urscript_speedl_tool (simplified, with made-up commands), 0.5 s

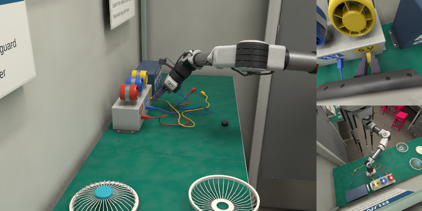R -14 515 1311, -66 74 10, 16 0 99, 12. Base. Camera 1365, 0 39 92, 100 0 0

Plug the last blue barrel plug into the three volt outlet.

speedl(in_tool([0.001, 0.002, -0.012, 0.00, 0.00, 0.00]), a=5)
rq_move(186)
set_base([-0.001, 0.000, 0.000])
